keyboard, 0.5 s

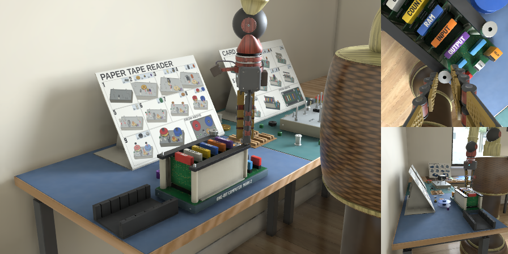R 141 390 1108, 0 100 0, -1 0 100, 23. Base. Camera 538, 0 32 95, 100 1 0

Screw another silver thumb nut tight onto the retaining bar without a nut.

> s1 z15
